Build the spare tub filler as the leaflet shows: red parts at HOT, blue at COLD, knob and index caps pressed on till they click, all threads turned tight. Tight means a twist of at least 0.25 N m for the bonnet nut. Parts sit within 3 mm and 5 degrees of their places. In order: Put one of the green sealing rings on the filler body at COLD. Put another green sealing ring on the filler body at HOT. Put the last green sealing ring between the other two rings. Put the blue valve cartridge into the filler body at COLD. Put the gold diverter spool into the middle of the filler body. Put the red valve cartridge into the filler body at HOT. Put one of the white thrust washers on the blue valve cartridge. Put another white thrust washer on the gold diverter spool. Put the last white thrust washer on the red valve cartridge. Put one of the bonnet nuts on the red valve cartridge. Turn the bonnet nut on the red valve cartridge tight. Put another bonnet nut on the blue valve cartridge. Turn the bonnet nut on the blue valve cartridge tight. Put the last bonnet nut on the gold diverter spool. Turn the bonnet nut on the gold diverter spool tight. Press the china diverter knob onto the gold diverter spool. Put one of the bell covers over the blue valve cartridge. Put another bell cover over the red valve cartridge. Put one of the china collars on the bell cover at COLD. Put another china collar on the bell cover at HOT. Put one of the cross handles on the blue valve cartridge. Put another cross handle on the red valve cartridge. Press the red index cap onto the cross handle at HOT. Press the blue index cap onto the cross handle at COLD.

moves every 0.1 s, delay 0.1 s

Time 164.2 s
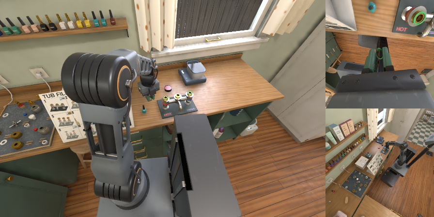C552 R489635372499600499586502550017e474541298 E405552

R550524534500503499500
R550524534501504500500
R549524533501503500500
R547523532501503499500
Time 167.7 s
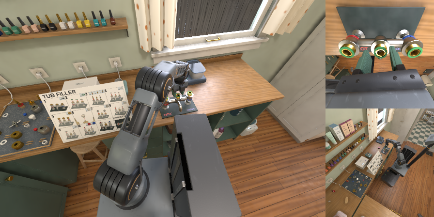C552 R528655399499600499591501542046e496571329 E405552

R465471503
R456466504500501500500
R453463504500502500500
R452462505
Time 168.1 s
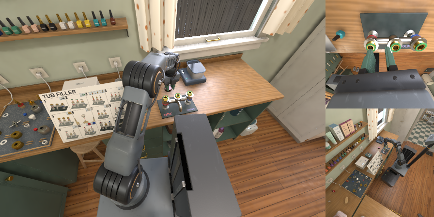C552 R512642401500600499591500541027e489563326 E405552

R451462505
R451462505500501501500
R451463504500502501500
R453463505500502500500
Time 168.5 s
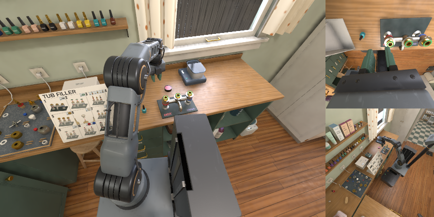C552 R492626403500600500592501539027e479557322 E405552

R455465505
R460470504500501500500
R468475503
R478483502
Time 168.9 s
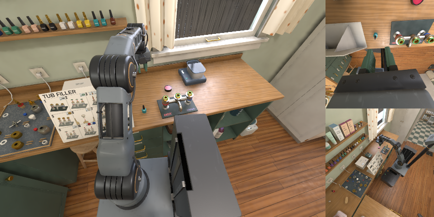C552 R474612405500600500593500537027e471555321 E405552

R486490502
R494495501
R498498500
hold
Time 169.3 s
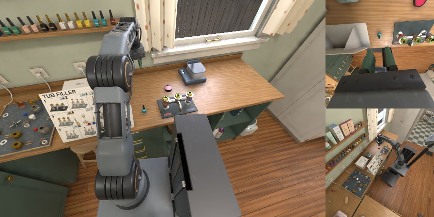C552 R468608406500600500593500537027e469555321 E405552

hold
hold
B504500500
B512500500
B521500500
